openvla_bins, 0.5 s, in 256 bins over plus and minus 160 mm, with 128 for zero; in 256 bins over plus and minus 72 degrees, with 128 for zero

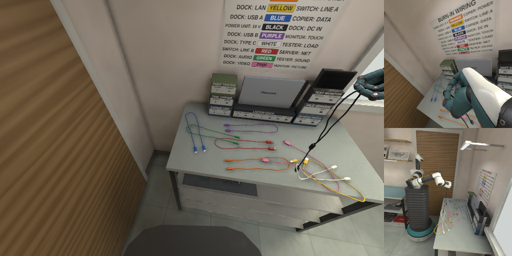R 448 -95 410, -84 37 39, -1 -73 68, 0, tips 18 39 107, 19 50 108, 7 45 63, -10 43 56, -22 42 51. Base. Head 1 46. Camera 1499, 0 -68 -73

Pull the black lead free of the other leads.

128 128 128 128 128 128 0 128 128 128 128 128 128 128 128 128 128 128 128 128 128 128 128 128 128 128 128
